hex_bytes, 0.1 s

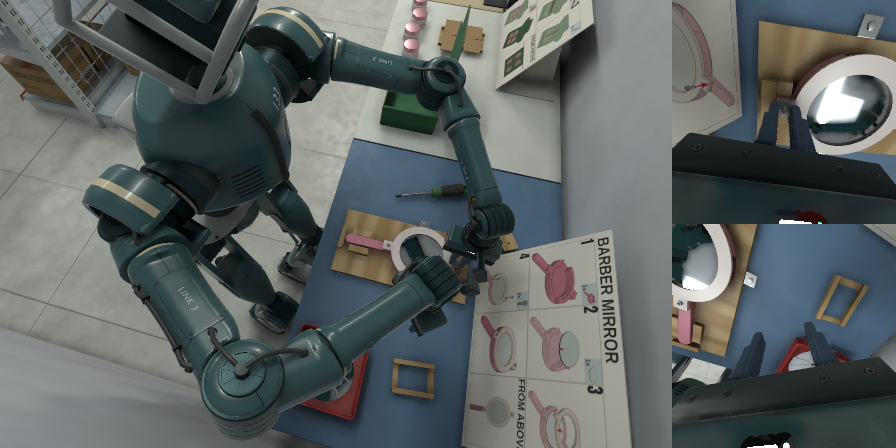R 150 722 165, -1 100 0, 37 0 -93, 52. L 302 809 311, -1 100 0, -93 -1 36, 15. Base. Camera 856, 1 89 45, 100 -1 0

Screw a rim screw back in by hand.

800800800800800800868800800800800800800DD5800800800
